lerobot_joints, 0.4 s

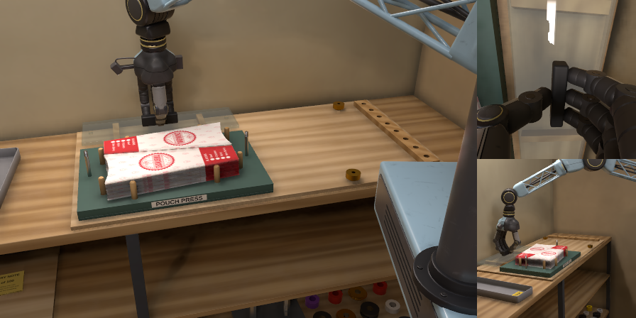R joints -44 66 3 51 -6 58 31, 718 651 63, 8 3 -100, 95 29 9, 13, tips 0 -16 173, 30 20 177, 0 20 177, -30 19 177. Torso joints 569. Camera -432 396 582, 87 4 -49, 4 -100 -1
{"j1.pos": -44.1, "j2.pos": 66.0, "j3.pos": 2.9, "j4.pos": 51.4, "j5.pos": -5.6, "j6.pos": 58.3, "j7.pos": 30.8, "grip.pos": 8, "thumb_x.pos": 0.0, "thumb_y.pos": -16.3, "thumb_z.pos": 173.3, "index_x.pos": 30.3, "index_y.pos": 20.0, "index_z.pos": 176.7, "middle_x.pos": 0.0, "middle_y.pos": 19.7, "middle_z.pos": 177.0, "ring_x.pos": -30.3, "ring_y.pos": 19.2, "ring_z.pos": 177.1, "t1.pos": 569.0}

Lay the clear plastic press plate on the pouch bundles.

{"j1.pos": -44.5, "j2.pos": 60.3, "j3.pos": 2.9, "j4.pos": 54.6, "j5.pos": -5.4, "j6.pos": 60.7, "j7.pos": 31.1, "grip.pos": 0, "thumb_x.pos": 0.0, "thumb_y.pos": 0.6, "thumb_z.pos": 165.7, "index_x.pos": 30.3, "index_y.pos": 8.9, "index_z.pos": 173.8, "middle_x.pos": 0.0, "middle_y.pos": 9.0, "middle_z.pos": 174.1, "ring_x.pos": -30.3, "ring_y.pos": 8.6, "ring_z.pos": 173.9, "t1.pos": 569.4}
